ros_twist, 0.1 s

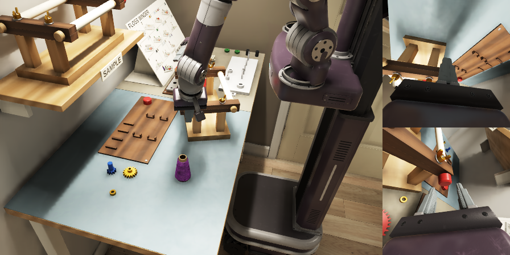R 501 -60 121, 27 90 -33, 47 18 86, 50. L 377 279 122, 13 -32 -94, 93 37 0, 0. Base. Camera 177 1026 700, 19 -76 -63, -97 -26 1

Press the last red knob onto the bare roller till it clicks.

right_twist: {linear: {x: 0.000, y: 0.000, z: 0.000}, angular: {x: 0.00, y: 0.00, z: 0.00}}
right_gripper: {position: 0.050}
left_twist: {linear: {x: 0.000, y: 0.000, z: 0.000}, angular: {x: 0.00, y: 0.00, z: 0.00}}
left_gripper: {position: 0.000}
cmd_vel: {linear: {x: 0.000, y: 0.000}, angular: {z: 0.00}}
